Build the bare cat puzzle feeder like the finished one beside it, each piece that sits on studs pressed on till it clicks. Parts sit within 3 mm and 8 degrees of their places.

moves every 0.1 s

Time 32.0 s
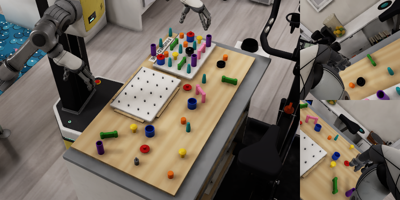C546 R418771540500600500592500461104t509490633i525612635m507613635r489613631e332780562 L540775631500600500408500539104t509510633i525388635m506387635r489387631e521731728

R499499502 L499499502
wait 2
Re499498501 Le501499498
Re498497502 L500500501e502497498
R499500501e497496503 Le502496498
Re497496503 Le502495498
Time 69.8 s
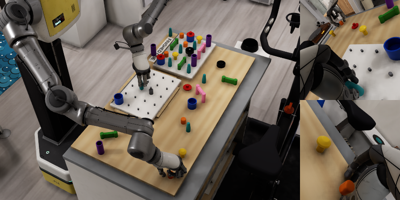C546 R506833468501600500600499498035t514524634i526576635m507575635r489544571e405765509 L477821585502600497468504595009t516464634i526440636m507439635r488454560e510743682

Ri500496500m500495500 L499505501t500487496
Rt500503500i500496500m500495500 L499504501t500486496
Rt500503500i500496500m500495500 Lt500486496
Rt500503500i500496500m500495500 Lt500486496
Rt500503500i500496500m500495500 Lt500486496
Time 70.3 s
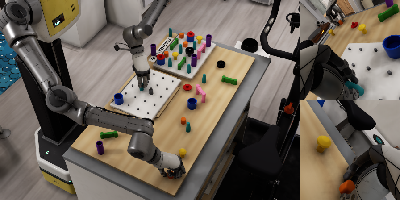C546 R506833468501600500600499498024t515528634i526569635m507567635r489544571e405765509 L477823585503600497468504595009t516465634i526440636m507439635r488454560e510744682

Rt501503500i500495500m500495500 Lt500486496
Rt501504500i500495500m500495500 Lt500486496m500502499
Rt500499500i500495500m500499499 Lt500486496
R498499501i500495500m500500499 Lt500486496
Ri500495500 Lt500486496
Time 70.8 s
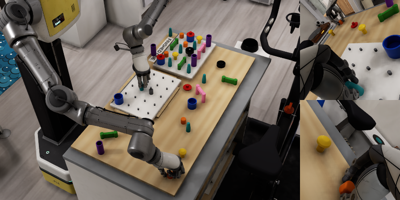C546 R506833467501600500600499498020t515527634i526562636m507564635r489544571e406765509 L477823585503600497468504595009t516465634i526440636m507439635r488454560e510744682

Rt500504500i499499500m500498500 Lt500486495
Rt501510499i499499499m500496499r500500498 Lt500486495
Rr500500497 Lt500486495
R498498502t501509498i499497498r500500497 Lt500487496
Rt501509498i499495498m499495498r500500497 Lt500487496
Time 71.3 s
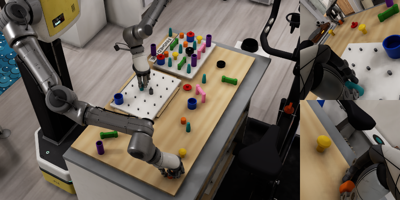C546 R506833467501600500600499498017t515530634i525563635m507564635r489544568e405765509 L477823585503600497468504595009t516465634i526440636m507439635r488454560e510744682

Rt501509498r500500497 Lt500487496
R498498502t500509498r500500497 Lt500487496
Rt500509498m500495498r500500497 Lt500487496
Rt500509498r500501497 Lt500487496
R498498501t500509498r500501497 Lt500485495i497512495m500503499
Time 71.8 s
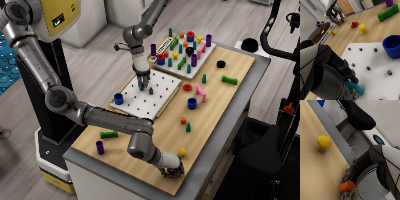C546 R506833468501600500600499499017t515530634i526563635m507564635r489544563e405765509 L477823585503600497468504595009t516465634i526440636m507439635r488454560e510744682

Rt500509498r500501497 L499501501t500479493i497515494m500506498
Rt500509498 L500504502t501478492
Rt500509498i499496499r500501498 L500507502t500479492i496516493m500506497
Rt500509498r500502499 L499510503t500479492
Rt500509498 L499513503t500479493
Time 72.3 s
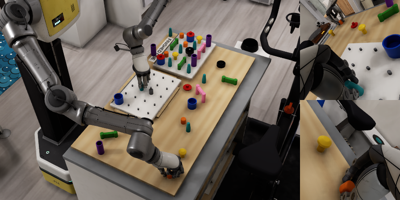C546 R505832468501600500600499498017t515530634i525563635m507564635r489546560e405765509 L477823585503600496468505595008t516464633i526440636m507439634r488454560e510745682

Rt500509498 L500515503t502478492i497512495m499509495
Rt500509498 L500515504t502478492m499509496
Rt500509498 L500514504501499500500t502478492
Rt499509498 Lt502478493
Rt499509498 L500514503t502479493
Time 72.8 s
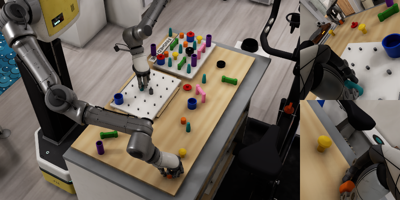C546 R505832468501600500600499498017t515530634i525563635m507564635r489547560e406765509 L477824585503600495468505594008t516463633i526440635m506439634r488454560e509745683

Rt499509498 L500513503t502483494i498510496m500507497
Rt499509498 L500507502t501493498i499504499m500503499
Rt499509498 L500500501t500501500i500499500m500499500
Rt499509498 L499499501
Rt499509498 L499498501t500501500m500499500
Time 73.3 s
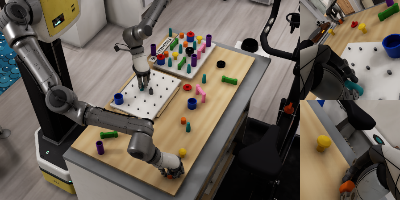C546 R506833467501600500600499498017t515530634i525563635m507564635r489547560e405765509 L477823585503600497467504594011t516465633i526438636m506438634r488454560e510745682

Rt499509498 L499490501i500499500m500499500
Rt499509498 L499481499t500502500i500498500m500497500
Rt499509498 L495478492500501500500t499506500i499492499m500492500r500501503
Rt499509498 L491480484500502500500t498510501i500487500m500489501r501502506
Rt499509498 L484486471500503500500i500489500m501490501r501503507
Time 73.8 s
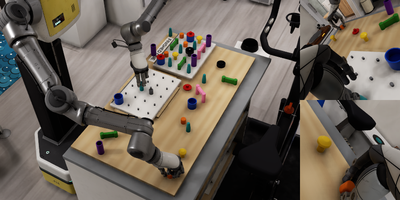C546 R505832468501600500600499498017t515530634i525563635m507564635r489547560e405765509 L474815580503600496469504595029t515473634i526428635m506428635r489455564e511740678

Rt498509498 L480491460501504500500t499504501r500502507
Rt498509498 L476496454501504501500t500501500r500501505
Rt498509497 L475498451500505501500t500499500
Rt498510497 L474499451500506500500r500500502
Rt498509498 L474499451500506500500
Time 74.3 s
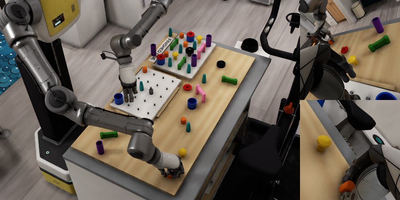C546 R505833467501600500600499498017t515530634i525563635m507564635r489547560e405765509 L461813556502600498478502597034t514475634i526424635m507425635r489457571e506742652

Rt498509498 L475500452500506500500
Rt498509498 L475501452500505501500
Rt498509498 L475503452500505501500
Rt498509498i500497499 L476506452500505500500
Rt498509498 L478511456500505500500
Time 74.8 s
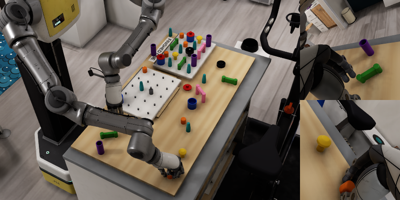C546 R505833467501600500600499498017t515530634i526563635m507564635r489547560e405765509 L447816530501600501487499599034t514474634i526424635m507425635r489457571e494742626

Rt498509498 L481515462499504500500
Rt497509498 L487518475
Rt497509498 L493518487499501500500
Rt497509498 L497512496
Rt497509498
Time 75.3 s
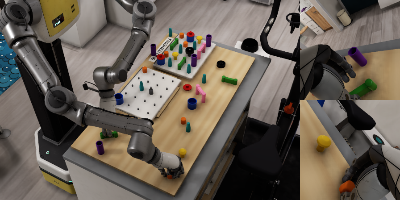C546 R505833467501600500600499498017t515530634i526563635m507564635r489547560e405765509 L441824520500600501491499600034t514474634i526424635m507425635r489457571e483747616

Rt497509498
Rt497509497
Rt497509497 L500500501t500498500i500501500m500501500
Rt497509498 L500506501t501494500i500505500m500505500
Rt497509498 L500513502e495513501
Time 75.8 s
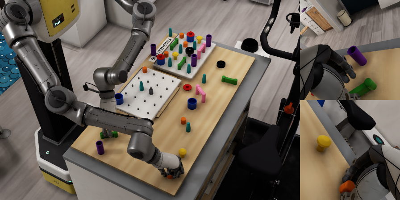C546 R505833467501600500600499498017t515530634i526563635m507564635r489547560e405765509 L442826520500600500490500600027t515471634i526427635m507427635r489457571e483748616

Rt497509498 L499517502t501495500i500505500m500505500
Rt497509498 L499515502t501496500i500505500m500505500
Rt497509498 L499511502t501496500i500505500m500505500
Rt497509498 L499505501t501496500i500505500m500505500
Rt497509498 L500501501t501496500i500505500m500505500
